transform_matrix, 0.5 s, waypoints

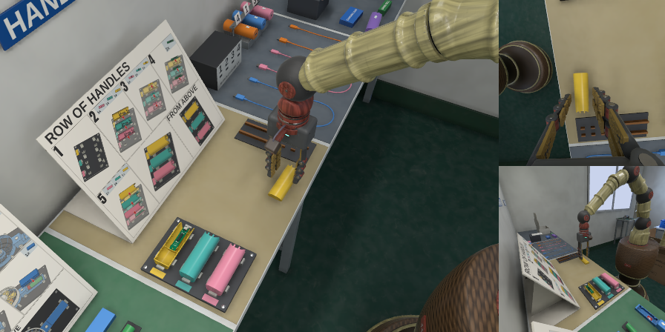R 570 -231 52, 0 0 -100, 95 -30 0, 46. Camera 536 403 864, 11 -61 -79, -98 -21 2
matrix: 0.302 0.953 -0.001 0.570 0.953 -0.302 -0.002 -0.231 -0.002 0.000 -1.000 0.052; gripper: 0.046

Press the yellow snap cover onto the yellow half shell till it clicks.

matrix: 0.302 0.953 -0.001 0.569 0.953 -0.302 -0.002 -0.230 -0.002 0.000 -1.000 0.040
